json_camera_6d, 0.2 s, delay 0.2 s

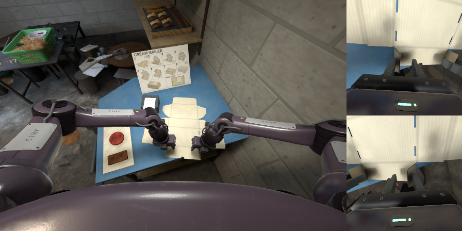R 133 192 722, -20 53 82, 98 17 13, 42. L -25 181 730, 21 56 80, 98 -6 -21, 42. Base. Head 0 56. Camera 764, 0 -56 -83
{"right": {"position": [0.133, 0.192, 0.722], "rotation": [0.068, -0.831, 0.553, 0.977, 0.169, 0.133], "gripper": 0.042}, "left": {"position": [-0.025, 0.181, 0.730], "rotation": [0.070, -0.828, 0.556, 0.976, -0.059, -0.211], "gripper": 0.042}, "base": [0.000, 0.000, 0.000], "head": [0.001, 0.976]}

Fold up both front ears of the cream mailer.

{"right": {"position": [0.133, 0.191, 0.723], "rotation": [0.068, -0.830, 0.553, 0.977, 0.169, 0.133], "gripper": 0.042}, "left": {"position": [-0.025, 0.182, 0.728], "rotation": [0.071, -0.828, 0.556, 0.976, -0.059, -0.212], "gripper": 0.042}, "base": [0.000, 0.000, 0.000], "head": [-0.001, 0.976]}
